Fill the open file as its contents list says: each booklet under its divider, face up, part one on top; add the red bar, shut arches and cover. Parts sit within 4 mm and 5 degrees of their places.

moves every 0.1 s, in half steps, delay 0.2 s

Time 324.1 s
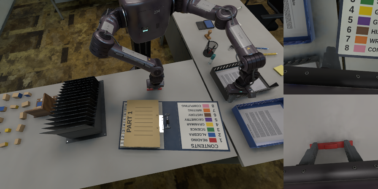C563 R508714376499597526600500504060e447605370 L621696337498597475400499504000e601617426

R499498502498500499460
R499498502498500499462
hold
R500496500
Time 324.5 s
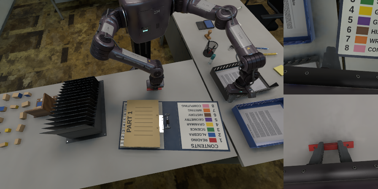C563 R508715376499597525600500504031e446606370 L621696337498597475400499503000e601617426

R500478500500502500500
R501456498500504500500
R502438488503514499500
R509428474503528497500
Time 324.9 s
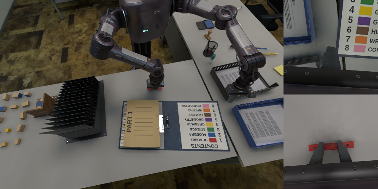C563 R509709376500597526600500501031e445603370 L621696337498597475400499504000e601617426

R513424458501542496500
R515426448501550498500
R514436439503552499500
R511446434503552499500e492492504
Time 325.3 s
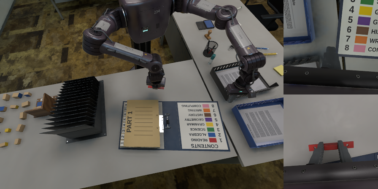C563 R512693365510596525595498469031e438599372 L621696337498597475400499504000e601617426

R509462429502552501500e497496501
R504476423500554500500e505506498
R501488422499554502500
R498496418499554502500
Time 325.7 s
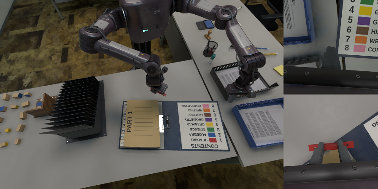C563 R514686351519596521578499438031e436599372 L621696337498597475400499504000e601617426

R496502418499552502500
R493504419499552502500
R492506421499554502500
R492510423499554502500
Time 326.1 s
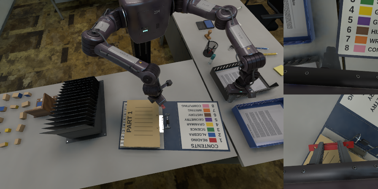C563 R513686333524596513547500412031e439602371 L621696337499597475400499504000e601617426

R490516426499552502500
R490520433497548501500
R492520446497538501500
R494518464498526499500
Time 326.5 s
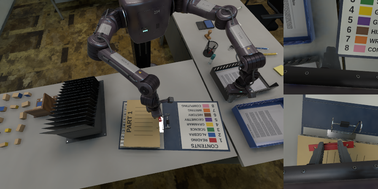C563 R512689316526597503509500400031e443608369 L621696337499597475400499503000e601617426

R497510484500514500500
R497502497500504500500
hold
hold
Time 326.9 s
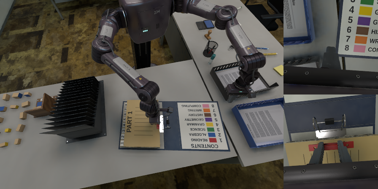C563 R511692310526597499497500400031e446610369 L621696337498597475400499504000e601617426

hold
hold
R499510504
R498522506498500499500
R499526504
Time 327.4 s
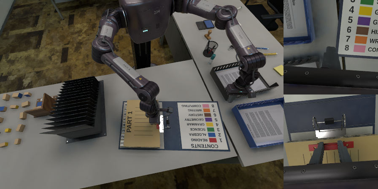C563 R511693310526597499497500400031e445611369 L621696337498597475400499504000e601617426

R499520502e513508498
R499516504
R499512504
R499510504
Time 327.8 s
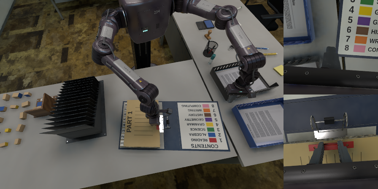C563 R511698311526597499497499400031e445612368 L621696337498597475400499504000e601617426

R499508504
R499510504
R497512501
R499514504
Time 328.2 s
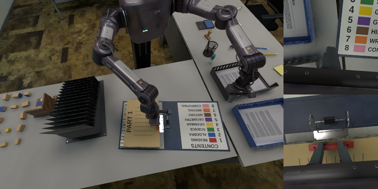C563 R511701311526597499497499400031e445614368 L621696337498597475400499504000e601617426

R499510504
hold
hold
R499502504500500500511
